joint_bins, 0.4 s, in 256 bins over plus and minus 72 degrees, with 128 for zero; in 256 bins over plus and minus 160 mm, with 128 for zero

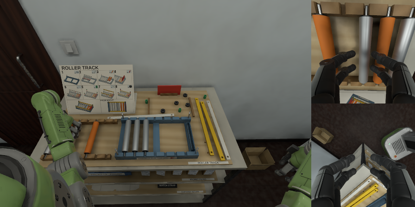R joints 32 -15 88 36 126 140 -54, 445 -424 1023, 0 0 -100, -85 53 0, 34, tips 18 -25 147, 18 24 146, -18 24 146, -18 -24 146. L joints 46 15 31 63 126 140 5, 421 553 949, 0 0 -100, -26 96 0, 34, tips 18 25 146, 18 -25 146, -18 -25 146, -18 25 146. Torso joints 800. Base. Head 14 47. Camera 110 20 1647, 66 16 -73, 24 -97 0

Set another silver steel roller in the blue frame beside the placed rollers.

128 128 128 128 128 128 128 68 128 128 128 128 128 128 128 128 128 128 128 128 128 129 125 128 130 125 131 69 128 128 128 128 128 128 128 128 128 128 128 128 128 128 128 128 128 128
